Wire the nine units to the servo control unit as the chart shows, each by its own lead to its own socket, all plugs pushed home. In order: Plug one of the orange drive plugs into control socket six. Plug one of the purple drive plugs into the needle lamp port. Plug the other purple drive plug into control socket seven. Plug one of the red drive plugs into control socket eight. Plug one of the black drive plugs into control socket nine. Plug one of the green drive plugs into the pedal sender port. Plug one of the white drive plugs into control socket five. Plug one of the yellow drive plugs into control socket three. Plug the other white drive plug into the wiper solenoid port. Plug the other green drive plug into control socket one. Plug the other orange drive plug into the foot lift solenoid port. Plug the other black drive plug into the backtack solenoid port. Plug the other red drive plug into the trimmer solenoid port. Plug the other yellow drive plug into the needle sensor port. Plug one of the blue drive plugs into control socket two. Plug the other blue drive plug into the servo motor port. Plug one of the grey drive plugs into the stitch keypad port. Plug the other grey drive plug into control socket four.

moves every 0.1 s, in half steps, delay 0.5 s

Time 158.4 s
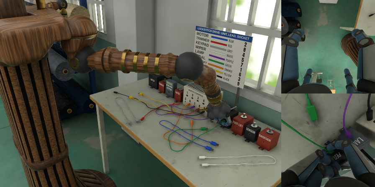C526 R615694549537589527572454552000t500533625i514493667m500471568r486493667e540572459 L353614720500600500599500486195t500610679i610500679m500390679r390500679e270563660

R503500499
R499500496
R494502494e500496500
R492502493i490503494
R490500492i494500496r506500496
R492500493
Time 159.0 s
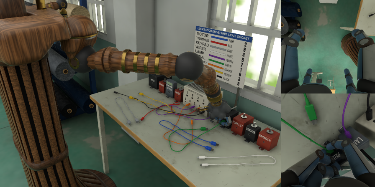C526 R615694549537589527572454552000t500533626i514492667m500471568r486492667e540572459 L353614720500600500599500486195t500610679i610500679m500390679r390500679e270563660

hold
hold
hold
Ri496499498r504499497
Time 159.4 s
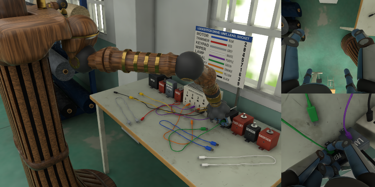C526 R614694548538588527572453552000t500533625i514496668m500471568r486497667e540572457 L353614720500600500599500486195t500610679i610500679m500390679r390500679e270563659

Ri499500499
hold
hold
Ri502500500r496503503
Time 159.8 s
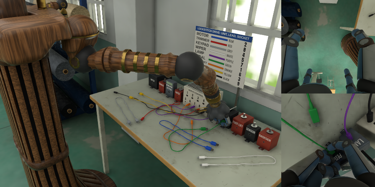C526 R613694548538588527572453552000t500533625i511495666m500471568r488496665e539572457 L353614720500600500599500486195t500610679i610500679m500390679r390500679e270563659

Ri502503500
hold
Ri502502500r496502503
Ri504501503r496502503
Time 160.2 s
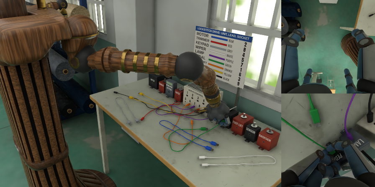C526 R613694548538588527572453552000t500533625i511495666m500471568r490495664e539572457 L353614720500600500599500486195t500610679i610500679m500390679r390500679e270563659

Rr496502502
Ri504501503r496501502
Ri504502502r496500502
Ri504501502r496500502
